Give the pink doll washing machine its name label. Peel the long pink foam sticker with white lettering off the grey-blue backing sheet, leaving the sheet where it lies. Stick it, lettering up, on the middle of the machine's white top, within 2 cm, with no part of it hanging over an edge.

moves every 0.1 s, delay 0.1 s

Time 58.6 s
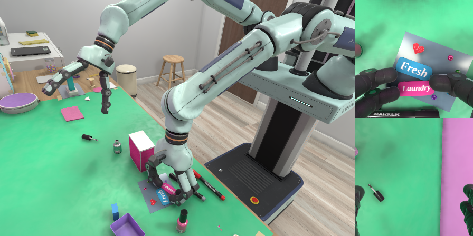C533 R427576393467579448432442455152t500408676i515590678m485590678e514490481 L501621344493598482422506562045t500534658i515467660m485467660e577509386

hold
L500502500t500503501
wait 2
L500499500500500500500t500503501
L500496501500501500500
L500494502500504500500
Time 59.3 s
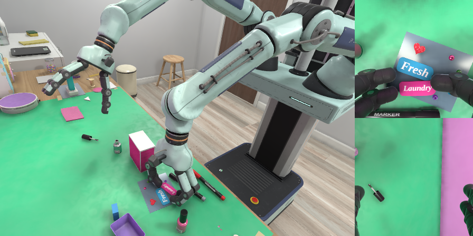C533 R427576393467579448432442455152t500408676i515590678m485590678e514490481 L501621344493598482422506562048t500536658i515466660m485465660e577509386

L500493504500507501500t500501503i500498503m500498503
L501496504501510501500t500500502
L500498504501511501500m500499503
L500500502
L500501501
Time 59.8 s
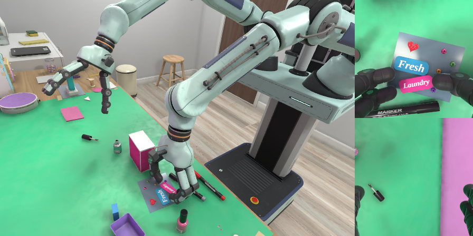C533 R427576393467579448432442455152t500408676i515590678m485590678e514490481 L501619346489598484431504572052t500538661i515464663m485463663e579504385

L501501500500501500500
hold
hold
hold
L500502501
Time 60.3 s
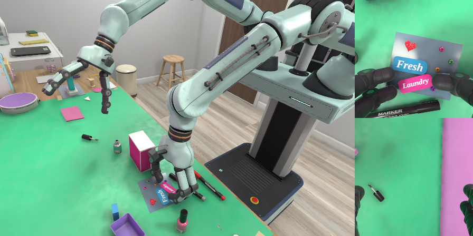C533 R427576393467579448432442455152t500408676i515590678m485590678e514490481 L501619346489598484433504574052t500538661i515464663m485463664e579504385

L500504502500499499500
L500507502
L500508501t500498498i500502497m500502497
L500505498t500498499i500501500m500501500
L501504498t500496498i500502500m500502500
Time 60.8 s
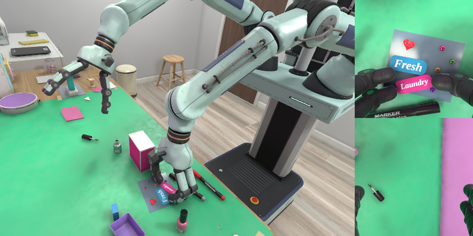C533 R427576393467579448432442455152t500408676i515590678m485590678e514490481 L501621347490598484432505574049t500536660i515465662m485464662e578506385

L502503497t500495498i500503500m500503500
L502503497
L502502497m500502501
L501502498500500501500t500495499i500505496m500505498
L501502498i500505497
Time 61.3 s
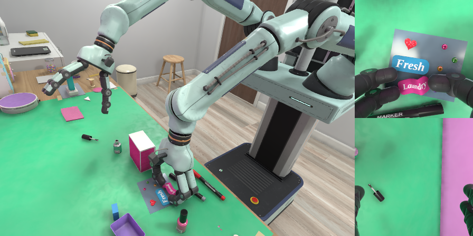C533 R427576393467579448432442455152t500408676i515590678m485590678e514490481 L502622346490598484432505574041t500531657i515467662m485468660e579506385

Lt500501501i500501499m500501500
Lt500504502
Lm500498502
L500500500
hold
